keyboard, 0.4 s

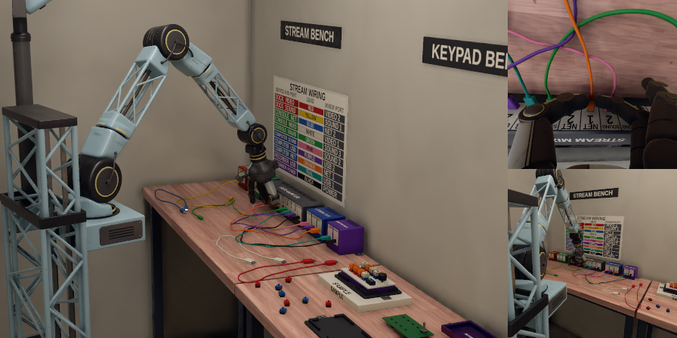R 64 773 2780, 24 96 15, -39 -5 92, 7, tips 0 -18 159, 30 94 176, 0 13 161, -30 95 176. Base. Camera 818, 0 23 97, 100 -1 0

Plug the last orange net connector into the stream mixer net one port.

> a1 z8 thumb 0 -5 1 index 0 1 0 middle 0 7 1
